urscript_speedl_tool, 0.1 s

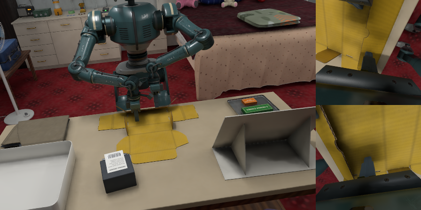R -171 779 1192, 0 100 -1, 14 -1 -99, 0. L -64 748 1271, 4 96 -27, -13 27 95, 0. Base. Camera 1593, -4 51 86, 100 8 0

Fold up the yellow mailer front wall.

speedl(in_tool([0.000, 0.000, 0.000, 0.00, 0.00, 0.00]), a=5) # right
rq_move(255) # right
speedl(in_tool([0.000, 0.111, -0.086, 0.00, 0.00, 0.00]), a=5) # left
rq_move(254) # left
set_base([0.000, 0.000, 0.00])
